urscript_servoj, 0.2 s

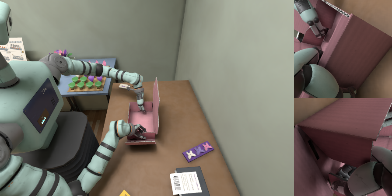R joints 33 12 -45 100 28 -80 -11, 487 14 26, 62 -28 -73, 24 96 -17, 0, tips 13 32 104, 17 43 105, 4 44 105. L joints 32 52 -31 92 106 -72 -54, 491 233 22, 28 0 -96, 2 100 0, 19, tips 13 -25 103, 17 -57 105, 3 -57 105. Torso joints 273. Base. Camera 477 -419 725, 4 73 -68, 100 -7 -1
servoj([0.5818, 0.2049, -0.7772, 1.7468, 0.4950, -1.3982, -0.1888]) # right
rq_move(255) # right
set_thumb([0.013, 0.032, 0.104]) # right
set_index([0.017, 0.043, 0.105]) # right
set_middle([0.004, 0.044, 0.105]) # right
servoj([0.5633, 0.8996, -0.5444, 1.6081, 1.8457, -1.2611, -0.9466]) # left
rq_move(194) # left
set_thumb([0.013, -0.025, 0.103]) # left
set_index([0.017, -0.057, 0.105]) # left
set_middle([0.003, -0.057, 0.105]) # left
set_torso([0.273])
set_base([0.000, 0.000, 0.0000])

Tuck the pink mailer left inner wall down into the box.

servoj([0.5838, 0.2057, -0.7767, 1.7443, 0.4986, -1.3976, -0.1914]) # right
set_thumb([0.014, 0.044, 0.099]) # right
set_index([0.017, 0.036, 0.101]) # right
set_middle([0.004, 0.040, 0.103]) # right
servoj([0.5470, 0.8955, -0.5305, 1.5966, 1.8533, -1.2502, -0.9897]) # left
rq_move(245) # left
set_thumb([0.014, -0.033, 0.101]) # left
set_index([0.017, -0.050, 0.103]) # left
set_middle([0.003, -0.054, 0.104]) # left
set_base([0.000, 0.000, 0.0003])
